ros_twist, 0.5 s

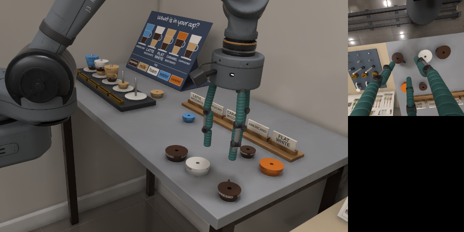R 459 -282 110, 0 0 -100, -58 81 1, 66. Base. Camera -19 -727 444, 55 74 -39, 81 -58 5

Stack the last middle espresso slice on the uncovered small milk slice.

twist: {linear: {x: -0.008, y: -0.062, z: -0.072}, angular: {x: 0.00, y: 0.01, z: -0.04}}
gripper: {position: 0.066}
cmd_vel: {linear: {x: 0.000, y: 0.000}, angular: {z: 0.000}}
